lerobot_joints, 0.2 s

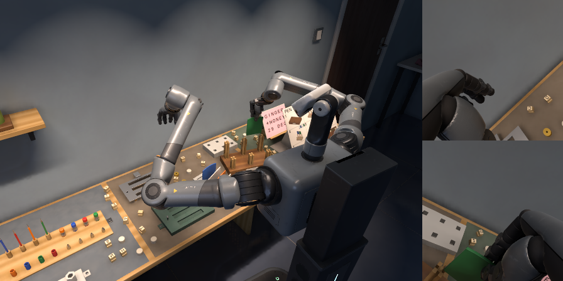R joints 71 74 -51 105 -111 79 -127, 579 -180 256, -1 1 -100, 99 -10 -1, 0, tips 17 36 123, 24 51 125, 6 50 124, -14 43 56. L joints 44 64 -11 120 62 -101 44, 565 268 334, 0 0 -100, -100 0 0, 96, tips 17 13 122, 29 -106 123, 6 -107 125, -18 -107 121. Torso joints 577. Base. Camera -445 653 1012, 71 -41 -57, -48 -88 2
{"right_j1.pos": 71.1, "right_j2.pos": 74.5, "right_j3.pos": -51.3, "right_j4.pos": 104.8, "right_j5.pos": -110.6, "right_j6.pos": 79.3, "right_j7.pos": -127.2, "right_grip.pos": 0, "right_thumb_x.pos": 16.8, "right_thumb_y.pos": 36.2, "right_thumb_z.pos": 123.4, "right_index_x.pos": 23.8, "right_index_y.pos": 51.1, "right_index_z.pos": 125.0, "right_middle_x.pos": 5.6, "right_middle_y.pos": 50.3, "right_middle_z.pos": 124.3, "right_ring_x.pos": -13.6, "right_ring_y.pos": 43.0, "right_ring_z.pos": 56.2, "left_j1.pos": 43.8, "left_j2.pos": 63.6, "left_j3.pos": -11.0, "left_j4.pos": 120.1, "left_j5.pos": 61.7, "left_j6.pos": -100.6, "left_j7.pos": 43.6, "left_grip.pos": 100, "left_thumb_x.pos": 16.8, "left_thumb_y.pos": 12.6, "left_thumb_z.pos": 122.0, "left_index_x.pos": 29.1, "left_index_y.pos": -106.0, "left_index_z.pos": 123.5, "left_middle_x.pos": 5.6, "left_middle_y.pos": -106.9, "left_middle_z.pos": 124.6, "left_ring_x.pos": -18.0, "left_ring_y.pos": -107.0, "left_ring_z.pos": 121.0, "t1.pos": 577.4, "forward.pos": 0.0, "left.pos": 0.0, "turn_left.pos": 0.0}

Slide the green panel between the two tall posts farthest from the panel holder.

{"right_j1.pos": 70.2, "right_j2.pos": 74.6, "right_j3.pos": -51.9, "right_j4.pos": 105.2, "right_j5.pos": -111.7, "right_j6.pos": 78.4, "right_j7.pos": -126.9, "right_grip.pos": 0, "right_thumb_x.pos": 20.0, "right_thumb_y.pos": 61.9, "right_thumb_z.pos": 112.6, "right_index_x.pos": 22.8, "right_index_y.pos": 35.3, "right_index_z.pos": 118.1, "right_middle_x.pos": 5.6, "right_middle_y.pos": 38.7, "right_middle_z.pos": 117.8, "right_ring_x.pos": -13.4, "right_ring_y.pos": 43.1, "right_ring_z.pos": 56.2, "left_j1.pos": 43.7, "left_j2.pos": 63.6, "left_j3.pos": -11.0, "left_j4.pos": 120.1, "left_j5.pos": 61.7, "left_j6.pos": -100.6, "left_j7.pos": 43.6, "left_grip.pos": 100, "left_thumb_x.pos": 16.8, "left_thumb_y.pos": 12.6, "left_thumb_z.pos": 122.0, "left_index_x.pos": 29.1, "left_index_y.pos": -106.0, "left_index_z.pos": 123.5, "left_middle_x.pos": 5.6, "left_middle_y.pos": -106.9, "left_middle_z.pos": 124.6, "left_ring_x.pos": -18.0, "left_ring_y.pos": -107.0, "left_ring_z.pos": 121.0, "t1.pos": 577.4, "forward.pos": -0.2, "left.pos": 0.0, "turn_left.pos": 0.0}
